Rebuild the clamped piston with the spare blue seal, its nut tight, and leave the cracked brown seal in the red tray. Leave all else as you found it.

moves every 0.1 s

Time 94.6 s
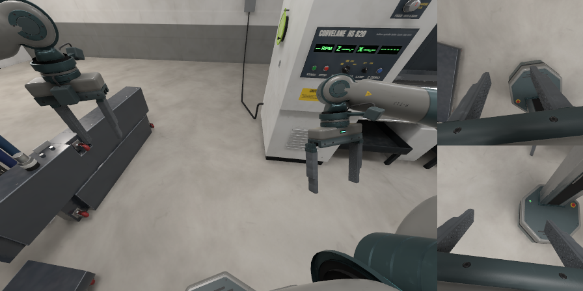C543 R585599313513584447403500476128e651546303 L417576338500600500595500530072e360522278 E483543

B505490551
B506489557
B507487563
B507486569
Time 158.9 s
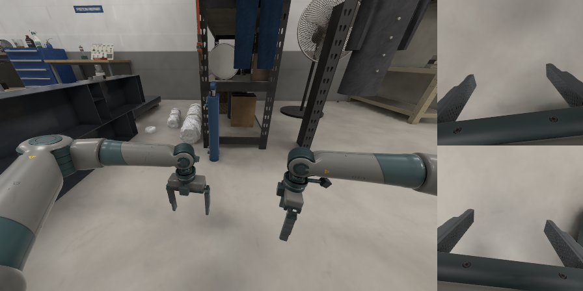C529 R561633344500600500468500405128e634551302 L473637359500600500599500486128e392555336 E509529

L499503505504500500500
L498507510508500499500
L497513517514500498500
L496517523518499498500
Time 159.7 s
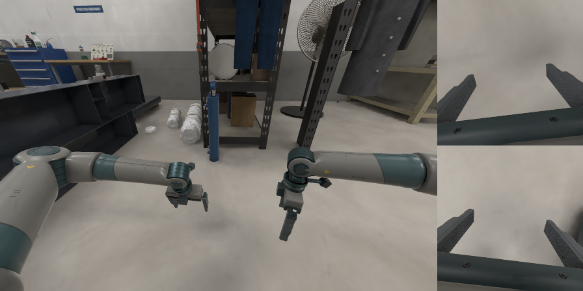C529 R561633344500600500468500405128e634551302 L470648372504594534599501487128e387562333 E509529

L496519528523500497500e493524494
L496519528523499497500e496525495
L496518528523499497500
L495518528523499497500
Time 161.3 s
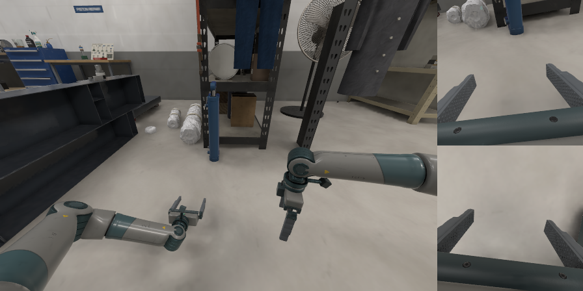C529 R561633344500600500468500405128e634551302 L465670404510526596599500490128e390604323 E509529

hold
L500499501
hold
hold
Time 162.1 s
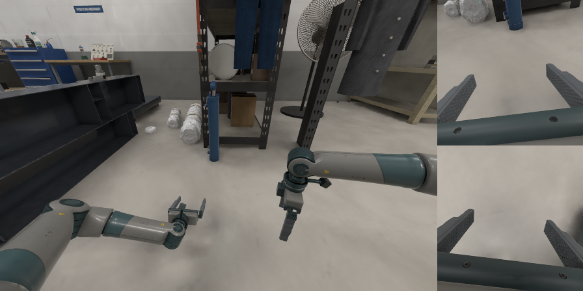C529 R561633344500600500468500405128e634551302 L465668401509535593600500490128e388602323 E509529

L506482476479501503500e490464510
L505482474478501503500e492461511
L506482473477501503500
L505482472477501503500
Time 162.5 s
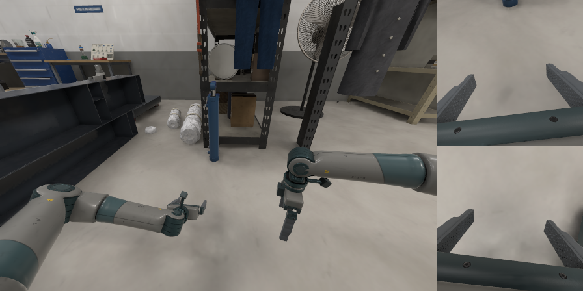C529 R561633344500600500468500405128e634551302 L467662393508557582599501489128e385590327 E509529

L505481472477501503500
L505481471477501503500
L506480471477501503500
L505480470477501503500e505463510
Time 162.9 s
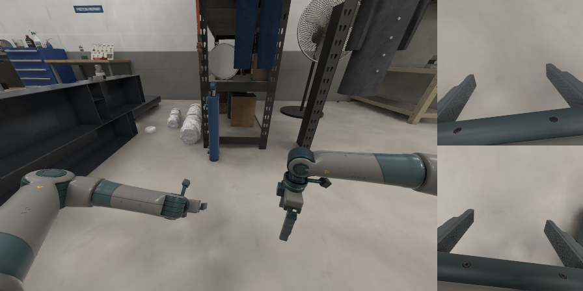C529 R561633344500600500468500405128e634551302 L469656383507576564599501487128e384578329 E509529

L505480471477500503500
L505479470477500503500
L506479470476500503500
L505478470476501503500
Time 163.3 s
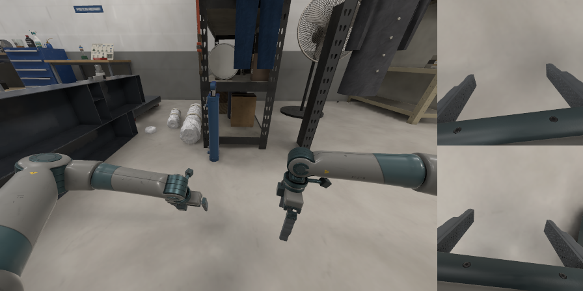C529 R561633344500600500468500405128e634551302 L470650373505590542599501487128e386567332 E509529

L505478470476501503500
L505478470477501503500
L505477470477501503500
L505477470478501503500e513481507
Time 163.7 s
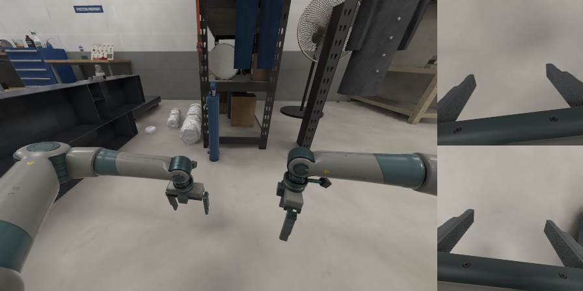C529 R561633344500600500468500405128e634551302 L472642363502598517599501485128e389559334 E509529

L505480475481500503500
L504484480485500502500
L502490488490500501500
hold
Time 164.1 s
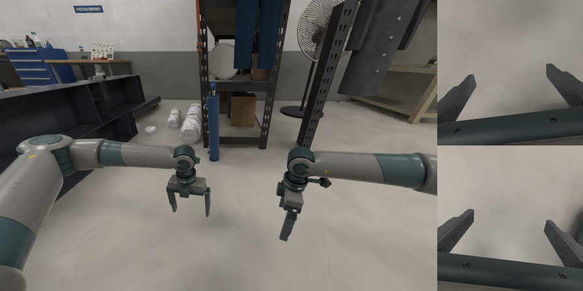C529 R561633344500600500468500405128e633551302 L473638357500600501599500485128e392555336 E509529

L500498498
hold
hold
B500499500
B501497500
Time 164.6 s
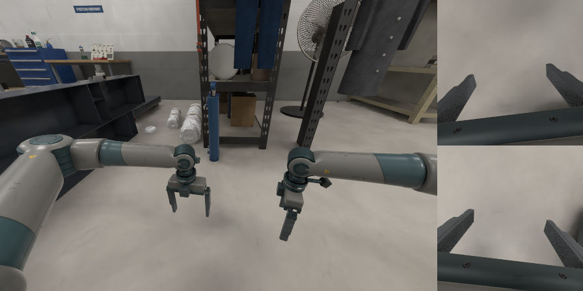C529 R561633344500600500468500405128e633551302 L473637357500600500599500485128e392555336 E509529

B501493500
B502489500
B502484500
B503481500
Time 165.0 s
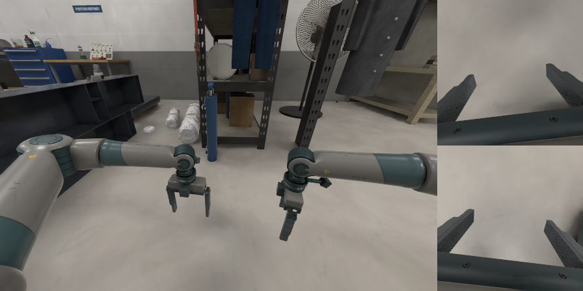C529 R561633344500600500468500405128e633551302 L473638357500600500599500485128e391555336 E509529

B503477500
B504474500
B505469500
B505466500
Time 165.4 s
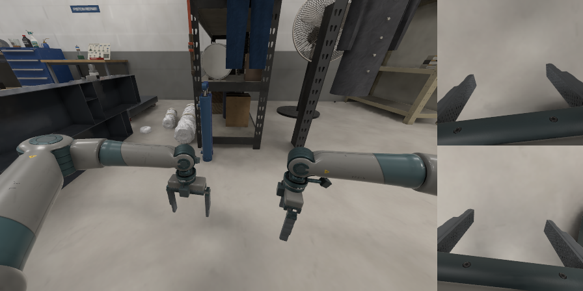C529 R561632344500600500468500405128e632551302 L473638357500600500599500485128e391555336 E509529

B505462500
B506459500
B507456499
B507453499
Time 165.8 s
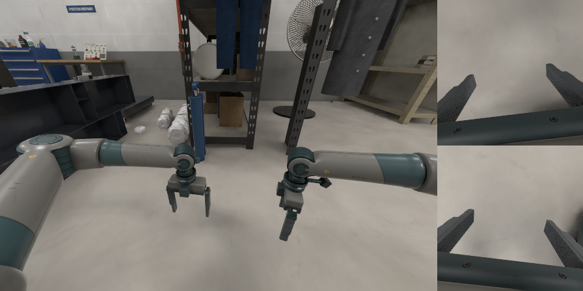C529 R561633344500600500468500405128e631551302 L473638357500600500599500485128e390555336 E509529

B508449500
B508446500
B509443500
B509441500
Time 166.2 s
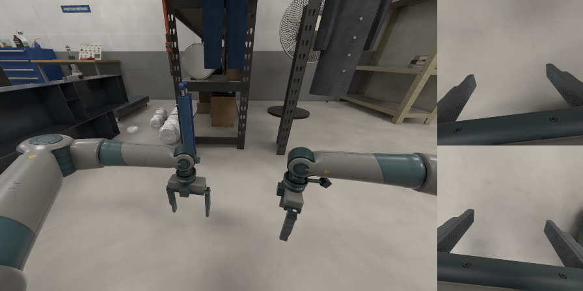C529 R561632344500600500468500405128e631551302 L473637357500600500599500485128e389555336 E509529

B509438500
B509435499
B510433499
B511431500
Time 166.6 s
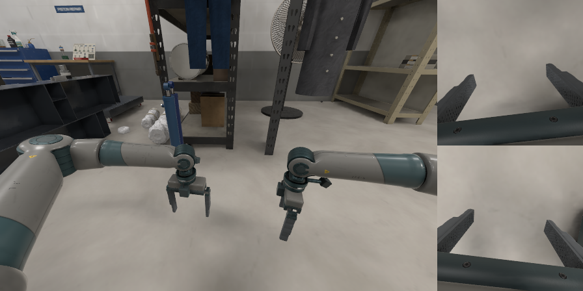C529 R561633344500600500468500405128e630551302 L473637357500600500599500485128e389555336 E509529

B511430500
B511427500
B511426499
B511424500
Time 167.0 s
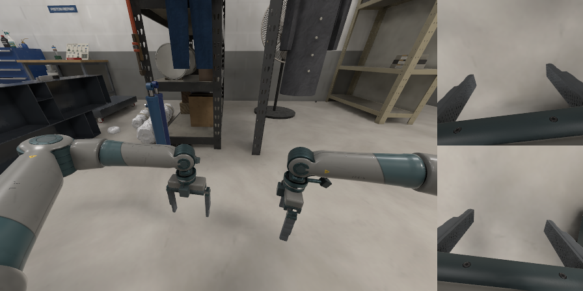C529 R561633344500600500468500405128e630551302 L473637357500600500599500485128e388555336 E509529

B511423500
B512422500
B512421499
B512421499
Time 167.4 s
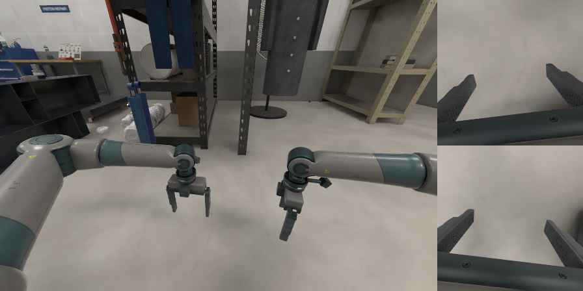C529 R561633344500600500468500405128e629551302 L473638357500600500599500485128e388555336 E509529

B512420500
B512420500
B512420500
B512420499
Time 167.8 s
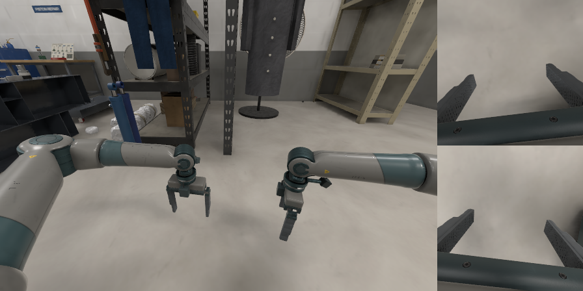C529 R561633344500600500468500405128e629551302 L473637357500600500599500485128e388555336 E509529

B512420500
B512421500
B512422500
B512422499
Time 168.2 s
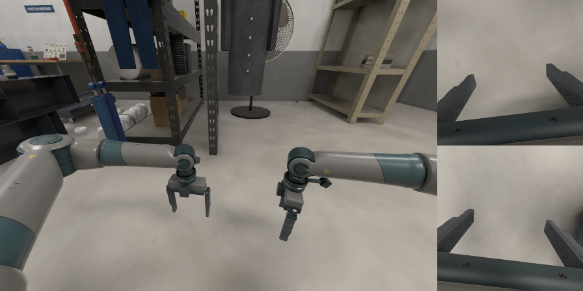C529 R561633344500600500468500405128e630551302 L473637357500600500599500485128e388555336 E509529

B511423499
B511424500
B511426500
B511428500
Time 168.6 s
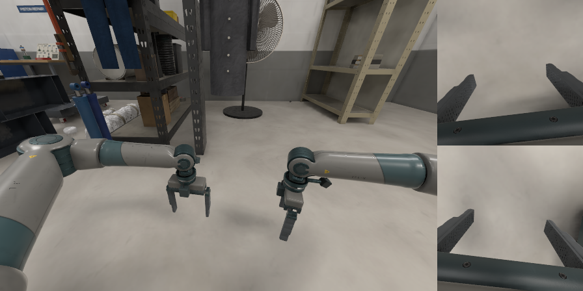C529 R561633344500600500468500405128e630551302 L473637357500600500599500485128e388555336 E509529

B511430499
B510432500
B510434500
B509436500
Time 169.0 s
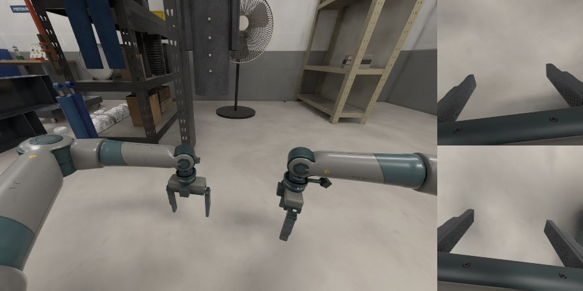C529 R561633344500600500468500405128e630551302 L473637357500600500599500485128e389555336 E509529

B509439499
B509441500
B509444500
B508447500
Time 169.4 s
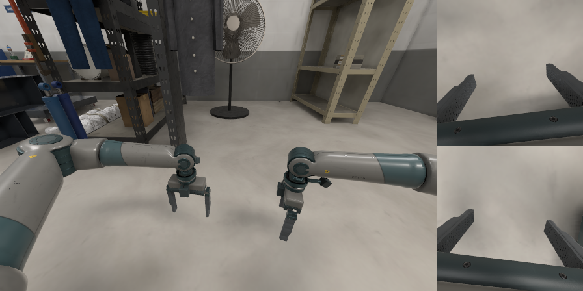C529 R561633344500600500468500405128e631551302 L473637357500600500599500485128e389555336 E509529

B507450499
B507453500
B507456500
B506460500
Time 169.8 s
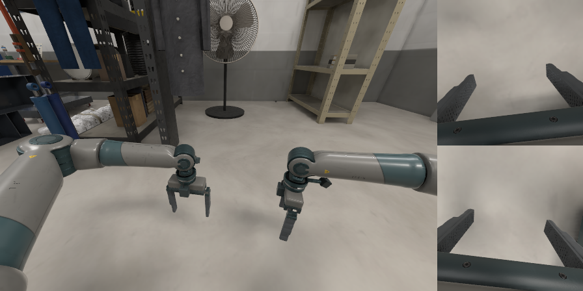C529 R561633344500600500468500405128e631551302 L473637357500600500599500485128e390555336 E509529

B505464500
B505467500
B505471500
B504474500
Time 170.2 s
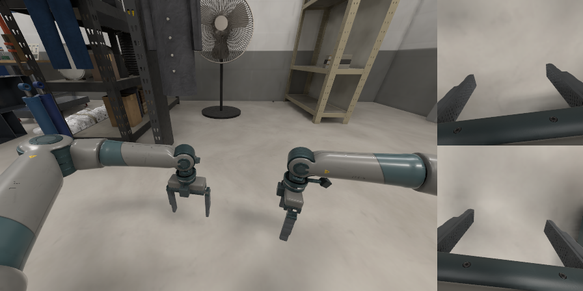C529 R561633344500600500468500405128e632551302 L473637357500600500599500485128e391555336 E509529

B503478500
B503482500
B502486499
B501490500
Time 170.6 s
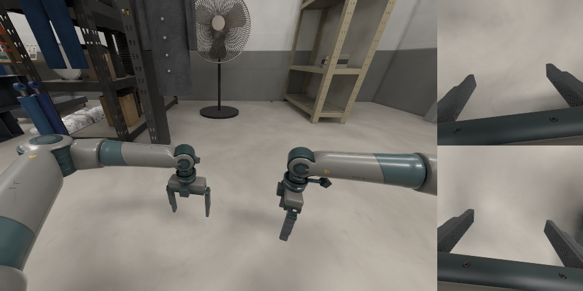C529 R561633344500600500468500405128e633551302 L473638357500600500599500485128e392555336 E509529

B501494500
B501497500
B503497500
B506493500
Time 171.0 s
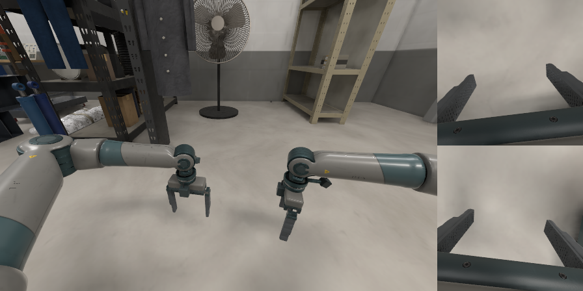C529 R561632344500600500468500405128e633551302 L473637357500600500599500485128e392555336 E509529

B511487500
B516482499
B521478499
B525473499
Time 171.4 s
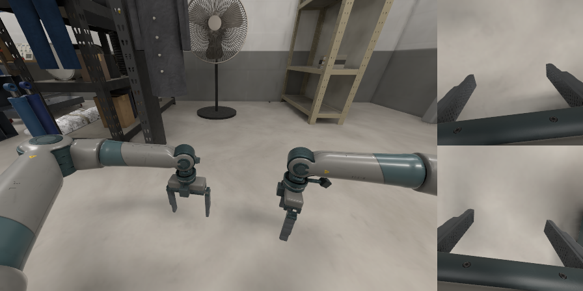C529 R561633344500600500468500405128e632551301 L473638357500600500599500485128e391555335 E509529

B529468500
B533464500
B536460499
B539457499
